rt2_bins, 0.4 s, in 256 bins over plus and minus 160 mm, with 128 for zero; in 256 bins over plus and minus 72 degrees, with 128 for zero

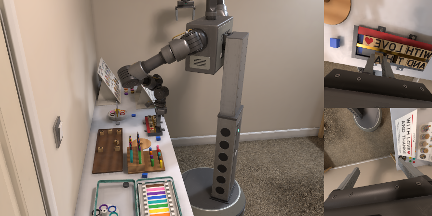R 343 -352 1389, 0 0 -100, 84 54 0, 110. L 289 221 826, 10 7 -99, 54 -84 0, 21. Base. Camera -449 1698 1706, 39 -82 -42, -90 -43 -1

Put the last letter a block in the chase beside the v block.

0 128 128 128 128 128 128 0 129 130 122 128 128 128 255 128 128 128
